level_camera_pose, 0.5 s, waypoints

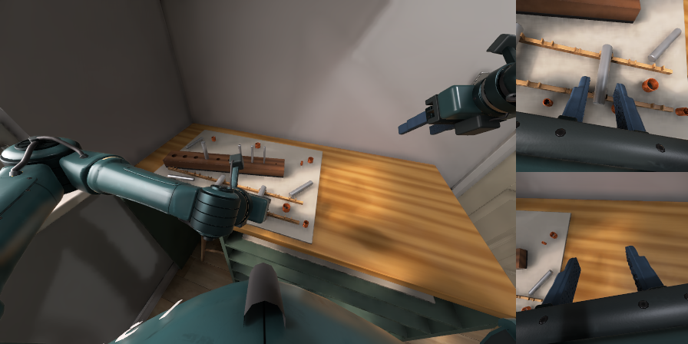R 362 184 349, 2 77 64, 100 -1 -3, 60. L -11 360 288, 24 71 66, 94 0 -34, 32. Base. Head 1 42. Camera 417, 0 67 74, 100 0 0
R591546337502577564600499497060 L497590322524571566594500466032 B500500500 E500500

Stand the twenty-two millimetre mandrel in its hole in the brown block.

L500600329524571566594500466032
